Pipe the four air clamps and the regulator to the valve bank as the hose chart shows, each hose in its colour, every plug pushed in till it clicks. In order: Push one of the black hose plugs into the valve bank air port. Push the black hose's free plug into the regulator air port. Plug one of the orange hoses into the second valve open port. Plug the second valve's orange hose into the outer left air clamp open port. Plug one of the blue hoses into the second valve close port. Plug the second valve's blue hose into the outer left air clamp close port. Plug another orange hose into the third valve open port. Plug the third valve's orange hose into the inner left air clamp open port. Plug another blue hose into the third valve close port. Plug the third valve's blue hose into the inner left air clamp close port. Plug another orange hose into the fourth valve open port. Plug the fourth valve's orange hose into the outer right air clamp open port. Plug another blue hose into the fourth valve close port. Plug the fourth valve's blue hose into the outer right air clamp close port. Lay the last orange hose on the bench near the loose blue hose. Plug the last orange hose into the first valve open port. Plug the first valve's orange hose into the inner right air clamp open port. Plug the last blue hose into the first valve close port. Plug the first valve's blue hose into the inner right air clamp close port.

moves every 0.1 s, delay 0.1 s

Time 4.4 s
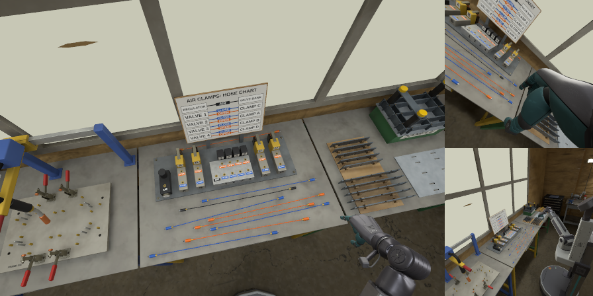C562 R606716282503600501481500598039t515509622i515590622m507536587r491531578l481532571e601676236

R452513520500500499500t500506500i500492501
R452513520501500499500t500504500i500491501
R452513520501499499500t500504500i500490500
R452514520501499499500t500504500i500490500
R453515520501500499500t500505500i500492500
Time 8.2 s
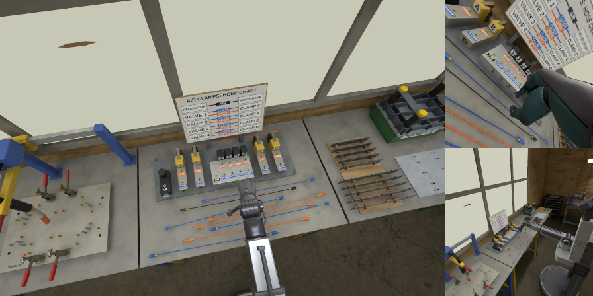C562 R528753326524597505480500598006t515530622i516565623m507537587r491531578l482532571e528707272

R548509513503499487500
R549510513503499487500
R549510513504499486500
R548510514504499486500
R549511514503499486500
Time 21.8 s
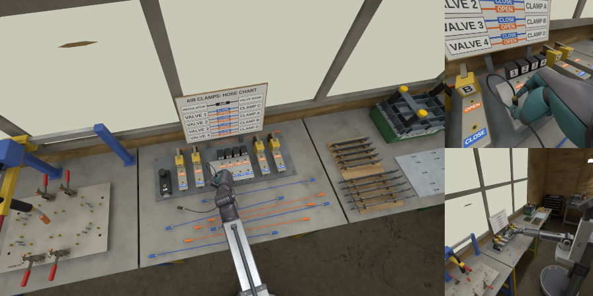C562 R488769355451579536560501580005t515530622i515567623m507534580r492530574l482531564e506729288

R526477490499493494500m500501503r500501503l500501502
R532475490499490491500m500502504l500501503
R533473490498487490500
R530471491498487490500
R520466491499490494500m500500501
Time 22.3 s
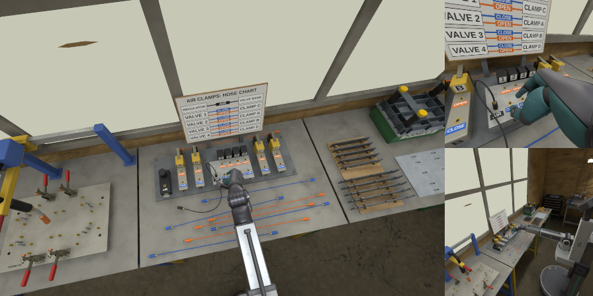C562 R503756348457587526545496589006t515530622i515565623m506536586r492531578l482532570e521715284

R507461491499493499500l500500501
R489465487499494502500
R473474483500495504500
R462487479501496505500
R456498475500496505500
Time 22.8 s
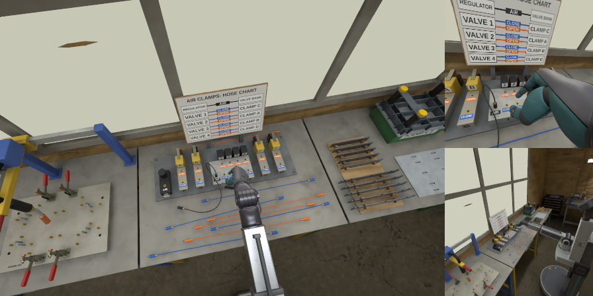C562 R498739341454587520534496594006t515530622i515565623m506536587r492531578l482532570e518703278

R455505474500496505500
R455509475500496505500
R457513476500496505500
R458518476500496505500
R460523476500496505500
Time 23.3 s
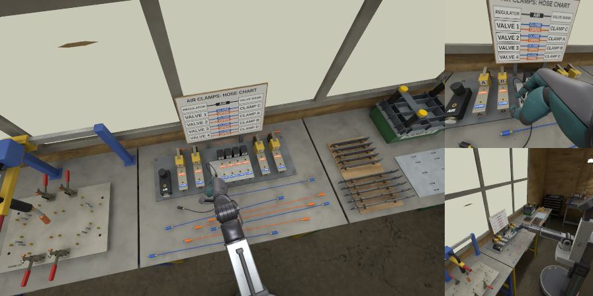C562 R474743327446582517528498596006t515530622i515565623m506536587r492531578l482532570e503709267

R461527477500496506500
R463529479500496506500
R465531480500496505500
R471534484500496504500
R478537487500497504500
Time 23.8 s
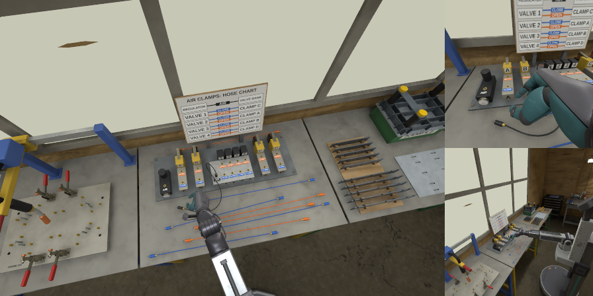C562 R452759316437577514521499598006t515530622i515565623m506536587r492531578l482532570e491725258

R486538491500497504500
R490536494500497503500
R494527497500498502500
R497517498
R500508499
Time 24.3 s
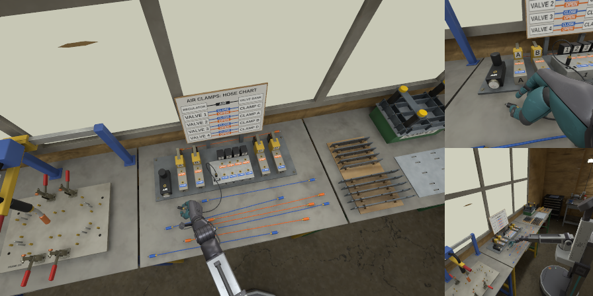C562 R445776312433573511516500599006t515530622i515565623m506536587r492531578l482532570e488739257

hold
R501500501
hold
hold
R498504504500501501500
R495509508499502501500
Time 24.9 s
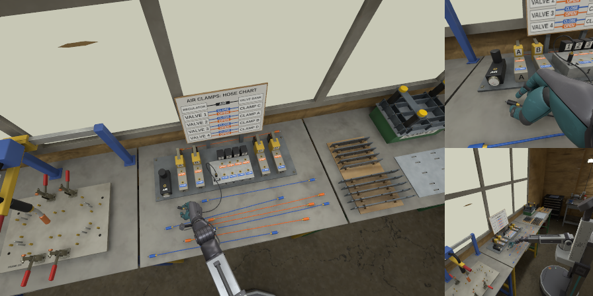C562 R444778313433573512517500599006t515530622i515565623m506536587r492531578l482532570e488740257

R492514512499504500500
R491516512499504500500
R493516508500503500500
R498514504
R501511501
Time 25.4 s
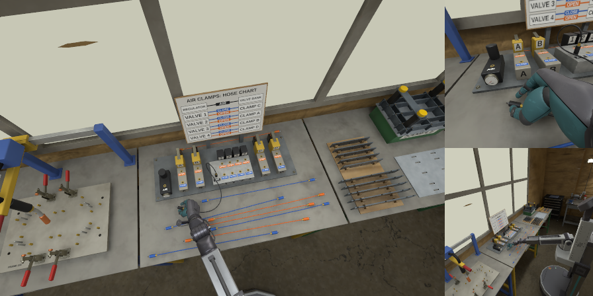C562 R441786317433573515522501598006t515530622i515565623m506536587r492531578l482532570e483747261

R501508501
R501505501
R501505501
Rt498499501
R500505501499500500500t497499501
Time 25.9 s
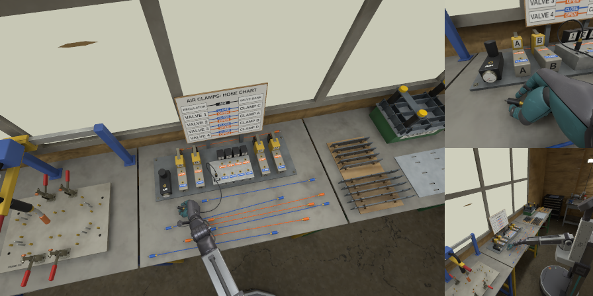C562 R441788317433573515522500598005t517530622i516565623m506536587r492531578l482532570e483749261

Ri499500500
Rt496499500
Rt496501500i499499500
Rt497504500i500496499
Ri500495499
Rt498505500i500497500
Rt497505500i499501500
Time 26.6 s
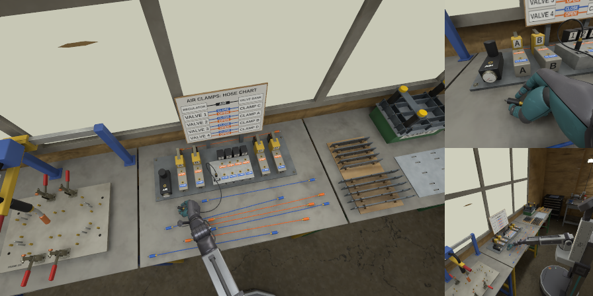C562 R441788317433573515522501598002t518533622i516563622m506536587r492531578l482532570e483749261

Rt497505500i499500500
Rt497505499i500497499
Rt496506499i500496499
Rt497502499i499500500
Rt497507497i500494499m500500499r500500499l501500499
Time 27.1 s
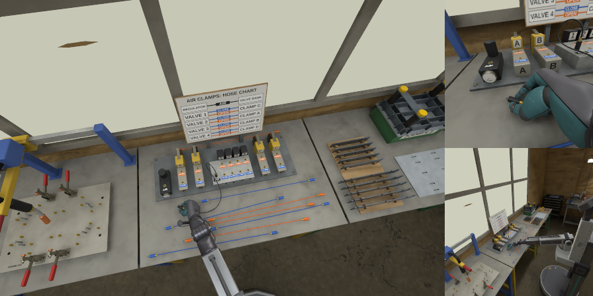C562 R441788317433573515522501598000t519536623i516562622m506536587r492531578l482532570e483749261

Rt498513494i502488497m500498496r500499496l501499496
Rt499516493i502484496l502499496
Rm500498496r500499496l502499496
R500504500t499515494i502484495m500498496r500499496l501499496
Rm500499496r500499496l501499496
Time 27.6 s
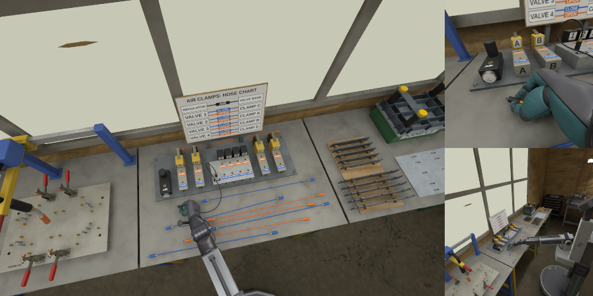C562 R441788317433573515522500597000t518538621i516561622m506534581r492530573l483531564e483749261

Rm501499496r500499496l501499496
Rm501499496r500499496l501500497
Rm500499496r500499496l500500498
R500503500m500499496r500499496l500500498
R500502500t499514495i502485496m500499496r500499496l500501498
R500501500
R500499500t500513495m500500497r500500497l500501499
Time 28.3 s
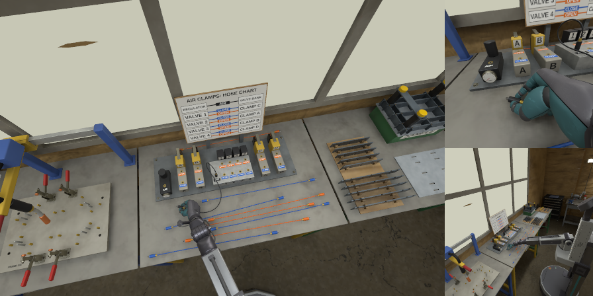C562 R441788317433573515522501597000t518539622i516562622m507532573r492528566l483530558e483749261

R500494501
R500488501t500511496i502487497m500501498
R501482501501498497500t499506498i501492498r500501498
R500478500503496494500t500505498i501494499m500501500r499501499l501500501
R499477500505494490500m500500502l501500502
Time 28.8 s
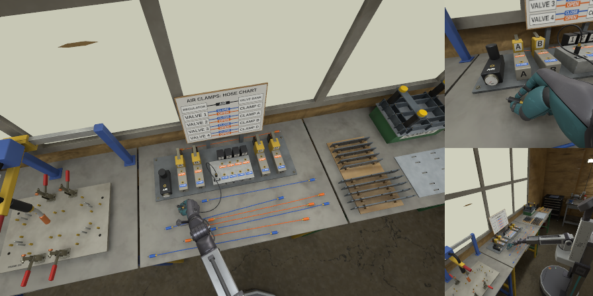C562 R441782317435575514520499598000t517537622i516561622m507532570r492528564l483531557e482742261

R498476501506492487500t501507497m500500503l501500503
R497477501506490485500r500501500
R497477501506490485500
R496477502507490485500
R495477503507490485500
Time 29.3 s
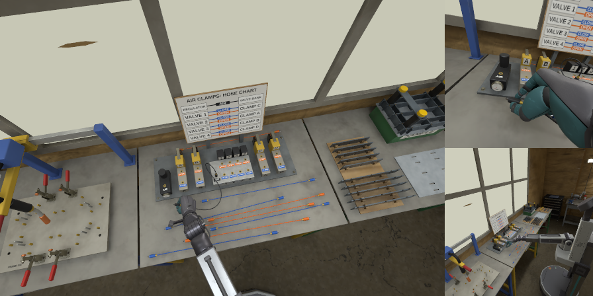C562 R440770317454588514503486599000t517537622i516561622m507533573r492529566l483531558e478729262

R494478505507491485500
R494478506507491485500
R494479506507490485500
R493479507506490485500
R492481508506491485500
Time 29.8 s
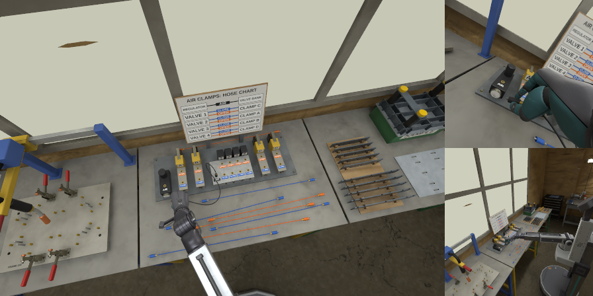C562 R437759320478596519479477595000t517537622i516561622m507533573r492529566l483531559e470717265

R491482508507491485500
R490485509507490485500
R489487510507490485500
R488491511507491485500t501508498
R488494513507491485500t502510497i501493499m500500499r499500498
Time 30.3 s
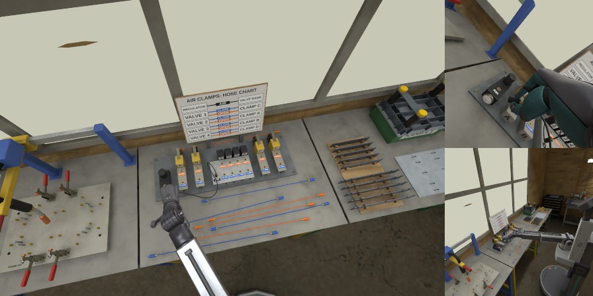C562 R433750325502596528456476587000t518537622i516561622m507533573r492529566l483531559e460710269

R487496514507491485500t502511496i501491498m500500498r500500497l501500500
R485498515507490485500t501509496i501493498l500500499
R484500515507490485500t500511496i501491498m500500498
R484501516507491485500t500512495i501490497
R485501516507491486500t500513495i501488497
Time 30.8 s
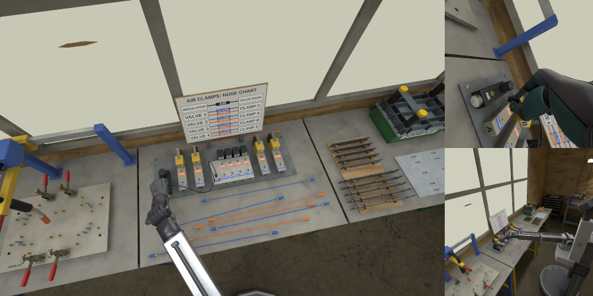C562 R425749333523588541436482575000t519537622i516561622m507533571r492529565l483531557e448710275

R485503516507490485500t500515494i502486496
R487505515507490485500l501500500
R489509514507491485500t500515494i502485496r499500498
R493519510506492488500
R497528505504494491500t500513496i502488497m500500499
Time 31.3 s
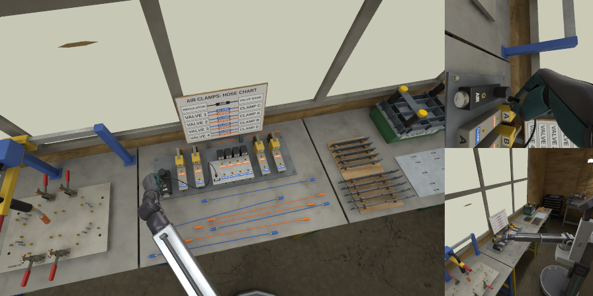C562 R419752342538574556421495561000t519538622i516560622m507533570r492529564l483531557e439716280

R500526501503496494500t500509497i501493498
R501517500502497496500t499508497i500495499m500500501r500500499l501500502
R501509500m500500503r500501500
Rt499507498l501500503
Rm500500502r499500500
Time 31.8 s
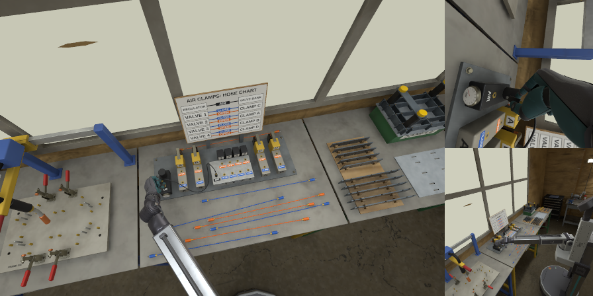C562 R418761343541568561417500556000t519538622i516561622m507533572r492529565l483531557e438724279

hold
hold
hold
R500505500499500497500
R499510500497500494500
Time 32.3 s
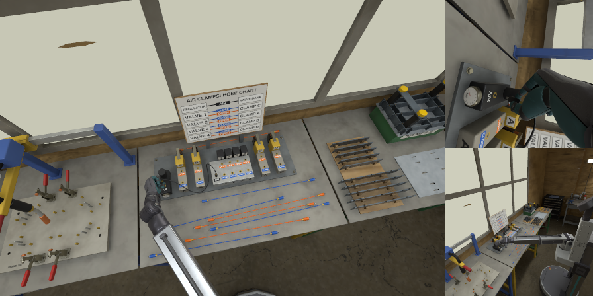C562 R418762343541568560417500556000t518537623i516561622m507533573r492529566l483531558e438725279

R498513500497500493500
R498514500497500494500
R499511500
R500508500
R501505500500500500500
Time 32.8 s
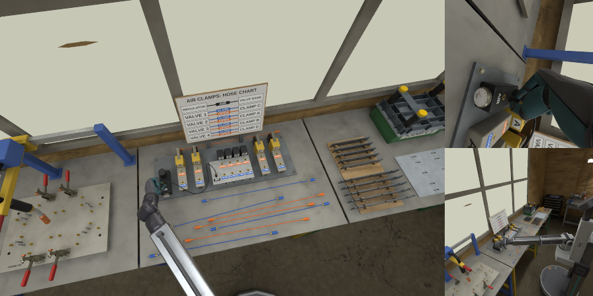C562 R418768342547567557418510556000t518537623i516561622m507533573r492529566l483531558e434729281

R501504501
hold
Rt501508497i501493499m500500501r500500499
Rt502510496i501491498m500500499r500500498
Rt502512495i501490497l501500500
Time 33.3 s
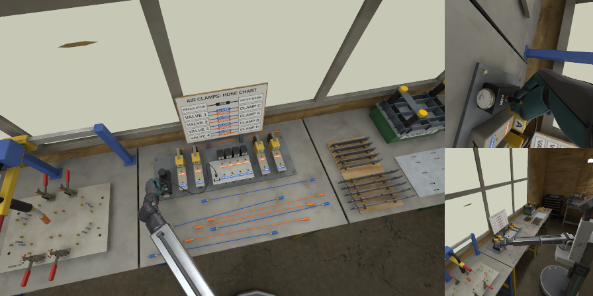C562 R417769342547567558418510556000t517537623i516561622m507533573r492529566l483531559e434730281

Rt502513495i502488497m500500498r500500497
Rt502514494i502487496m500500498l500500499
Rt502515494i502485496
hold
Rm500500499l501500500
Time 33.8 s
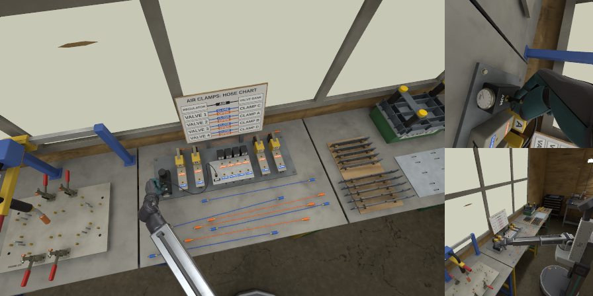C562 R417769342547567558418510556000t518538622i516561622m507533571r492529564l482531557e434730281

hold
Rt502519492i503483495
R502502501t504528485i505473489m500500501l501500501
R503503501499500501500t504531483i506470487
R503505500t504533482i506469486m499500500
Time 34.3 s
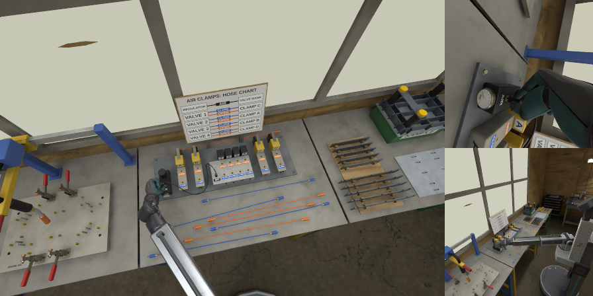C562 R418770342547567557418510556000t519539622i516560622m507533571r492529564l483531557e434730281

R503508500i506468486m500500499
R503510500l501500500
R503511501
R503510502
R504508502
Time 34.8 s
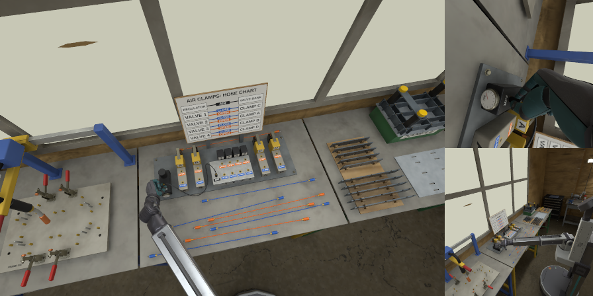C562 R418771342546567558417509556000t518539622i516560622m507533570r492529564l483531557e435731281

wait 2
R504505502t502517493i503483495
R504503502t501500500i500499500r500500501l500500501
R504501502t500499500i500501500r500500501l500500501
R503499502r500500499l501500500
Rt500499500i500499500r500500499l500500499
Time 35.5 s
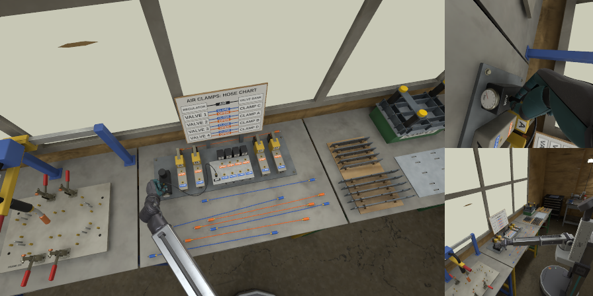C562 R418771342547567557417510556000t518538622i516563622m507533570r492529565l483531557e435731281

Rt500499500i500499500
Rt499495499i499503500m500500501r500500501l500500501
Rt498490500i499506501m500502505r499501507l500501505
Rt497492500i499506501m499501510r499501506l501499507
R501499499t498497500i500502500m499500509l500501507
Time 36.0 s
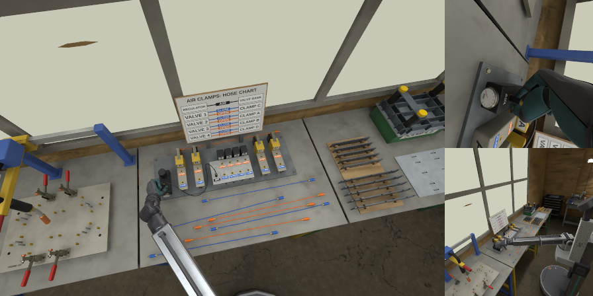C562 R419771342547567557418510556005t517531622i515567623m507534573r492529568l482531559e435731281

R499495497i500498500m499502509r500501503
R496490494500501501500t499501500i500497500m500503507r500501503l500501503
R491483487499503503500i500497500m500501503r500501503l500501502
R487478481497505505500m500501503r499501503l500501502
R483475476495508508500r499501503l500501502
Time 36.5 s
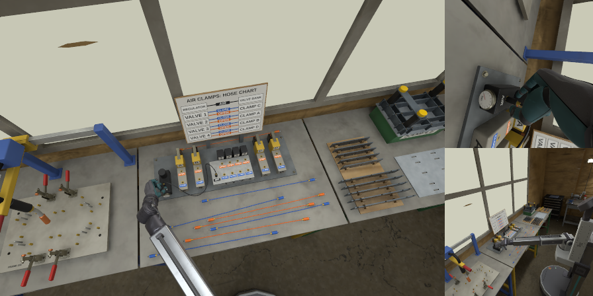C562 R415766338546569555419508558006t515530622i515566623m506536585r492531574l482532566e432725277

R480473473494511510500r500500502l500501502
R482471475493512511500r500500502l500501502
R488469477493512511500l500500504
R503465484496510507500
R519461491499507502500l500500501
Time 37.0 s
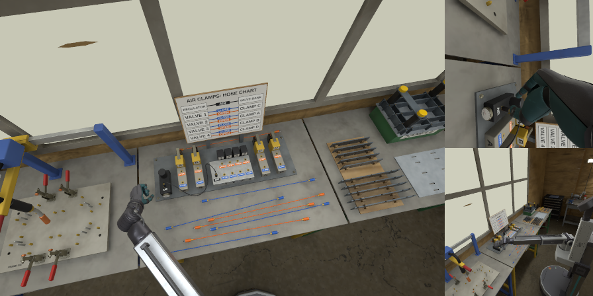C562 R407751324541583539431501572006t515530622i515565623m506536587r491532578l482532569e426708269

R535468497501505499500l500500501
R546478501501505498500
R553489502501505498500
R556497502501505498500
R556501502501505497500
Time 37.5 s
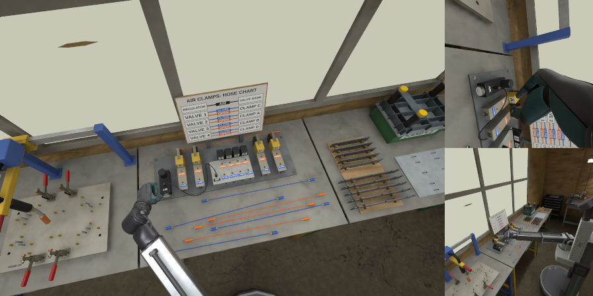C562 R428739322546581536438500579006t515530622i515565623m506536587r491532578l481532570e444700265

R557501502500505497500
R557501502500505498500
R557500502501505498500
R556500502501504498500
R556501502501504498500
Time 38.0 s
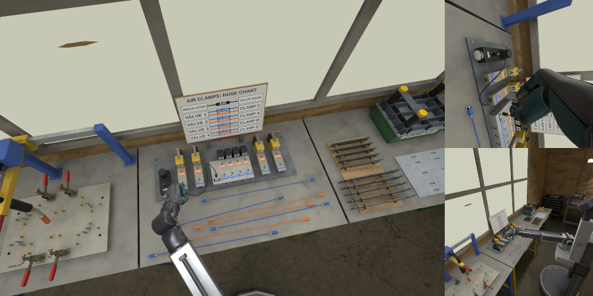C562 R459739322552579533445501584006t515530622i515565623m506536587r491532578l481532570e467701263

R557501502501505498500
R557501501501505498500
R557501501501505498500
R557501502500505498500
R556503502500505498500
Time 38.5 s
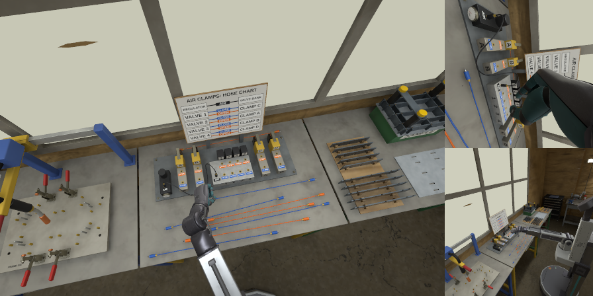C562 R489740321556577530452501588006t515530622i515565623m506536587r491532578l481532570e490703261

R556505502501505497500
R556507502501505497500
R556509502501505498500
R556512502501505498500
R555513502501505498500
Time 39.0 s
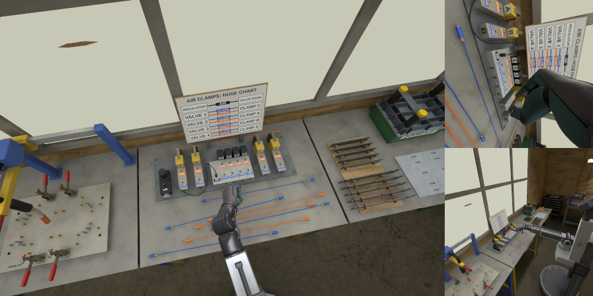C562 R520743320561575525460501592006t515530622i515565623m506536587r491532578l481532570e512707260

R555512501501505498500
R556512501501505498500
R555513502501505498500
R555513502501505498500
R555512502501504498500
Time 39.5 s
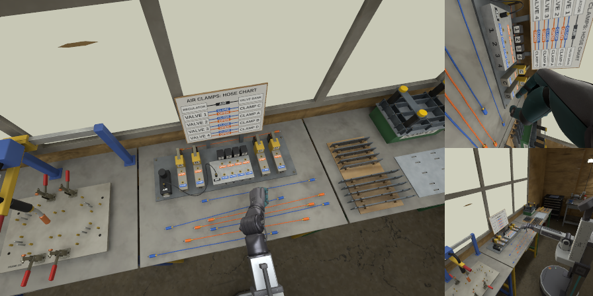C562 R549750320566572521469501595006t515530622i515565623m506536587r491532578l481532570e533714259

R555512501500504498500
R555512501501505498500
R554513502501505498500
R552517502501505498500
R549521502501505498500
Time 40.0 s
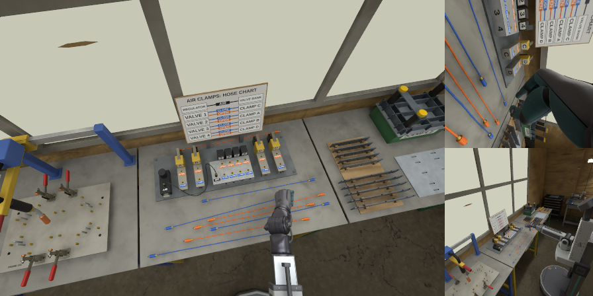C562 R579757319569570516477501597006t515530622i515565623m506536587r491532578l481532570e554721260

R543526501501504498500
R537529501501503498500
R531532501500503498500
R527531501500503498500
R519524501501502499500
